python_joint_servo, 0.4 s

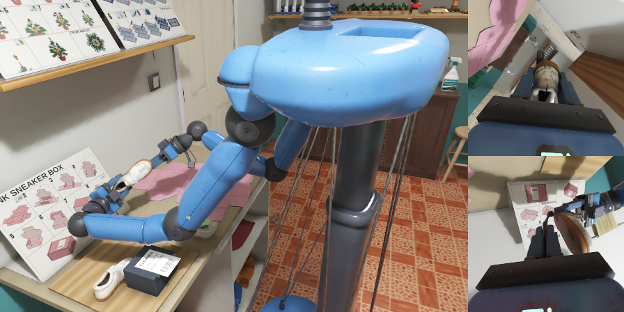R joints -27 17 108 18 -69 -4, 582 116 234, 57 62 -54, -63 75 20, 9. L joints 24 27 63 92 -95 -149, 620 212 202, 32 -95 4, 49 20 85, 45. Torso joints 677. Base. Camera -282 793 807, 51 -73 -46, -83 -56 -3
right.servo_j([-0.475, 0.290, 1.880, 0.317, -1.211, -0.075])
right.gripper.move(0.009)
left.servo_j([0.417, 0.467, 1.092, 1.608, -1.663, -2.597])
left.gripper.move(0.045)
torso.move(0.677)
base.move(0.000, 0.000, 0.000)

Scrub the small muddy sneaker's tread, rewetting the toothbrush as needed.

right.servo_j([-0.516, 0.214, 2.116, 0.201, -1.348, 0.019])
right.gripper.move(0.000)
left.servo_j([0.416, 0.466, 1.093, 1.610, -1.663, -2.596])
left.gripper.move(0.035)
